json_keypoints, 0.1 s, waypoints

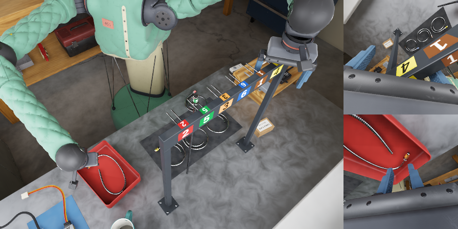R 817 144 86, -31 -13 -94, 39 -92 0, 34. L 570 724 479, 0 0 -100, 0 -100 0, 110. Camera 1124 574 1009, -55 -16 -82, -27 96 0
{"right": {"points": [854.6, 159.7, 198.7, 806.6, 168.3, 85.8, 827.6, 118.9, 85.8]}, "left": {"points": [570.2, 724.6, 599.2, 570.0, 659.5, 479.3, 569.9, 789.5, 479.1]}}

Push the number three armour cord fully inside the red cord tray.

{"right": {"points": [856.2, 159.3, 255.1, 799.3, 189.1, 142.2, 838.2, 97.4, 142.3]}, "left": {"points": [570.6, 724.4, 599.4, 570.6, 659.3, 479.5, 570.4, 789.3, 479.4]}}
